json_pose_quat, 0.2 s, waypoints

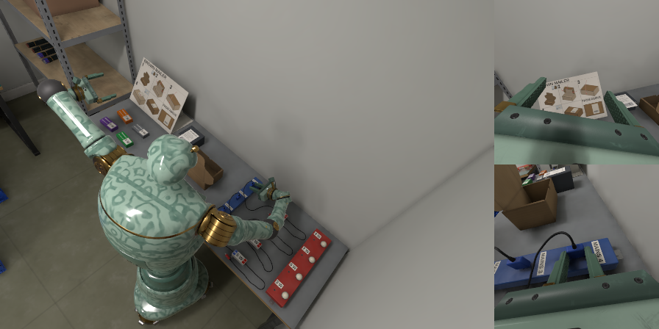R 541 -198 50, 18 85 -49, 98 -20 0, 31. L 387 632 404, 95 -29 -7, -29 -86 -41, 110. Base. Camera -329 -389 1394, 58 18 -80, 49 -85 17
{"right": {"position": [0.541, -0.198, 0.050], "rotation": [0.317, -0.670, -0.545, -0.392], "gripper": 0.031}, "left": {"position": [0.387, 0.632, 0.404], "rotation": [0.042, -0.684, 0.257, -0.682], "gripper": 0.110}, "base": [0.000, 0.000, 0.000]}

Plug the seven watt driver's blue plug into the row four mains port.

{"right": {"position": [0.540, -0.197, 0.040], "rotation": [0.309, -0.678, -0.551, -0.377], "gripper": 0.000}, "left": {"position": [0.391, 0.631, 0.404], "rotation": [0.044, -0.684, 0.259, -0.680]}, "base": [0.001, 0.000, 0.000]}
